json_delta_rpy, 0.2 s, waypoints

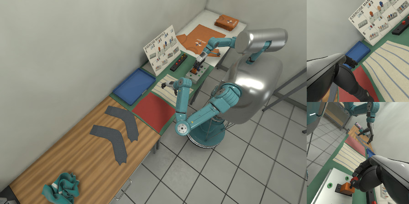R 384 -108 140, 3 8 -100, 31 95 8, 8, tips 15 34 124, 24 56 125, 6 58 125. L 425 259 158, 0 0 -100, -100 0 0, 96, tips 15 12 123, 21 -106 124, 4 -106 125. Base. Camera 141 807 1064, 31 -37 -87, -78 -62 -1

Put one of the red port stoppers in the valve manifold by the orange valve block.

{"right": {"position": {"x": -43.5, "y": -6.7, "z": -43.8}, "rotation": {"roll": 0.0, "pitch": 0.7, "yaw": 3.0}, "grip": 0.00, "thumb": {"thumb_x": 0.0, "thumb_y": 6.0, "thumb_z": -2.0}, "index": {"index_x": -0.4, "index_y": -3.1, "index_z": -1.0}, "middle": {"middle_x": 0.0, "middle_y": -2.1, "middle_z": -1.1}}, "left": {"position": {"x": -0.2, "y": -0.5, "z": 0.7}, "rotation": {"roll": 0.1, "pitch": 0.0, "yaw": 0.0}}, "base": {"forward": -0.1, "left": 0.5, "turn_left": -0.1}}
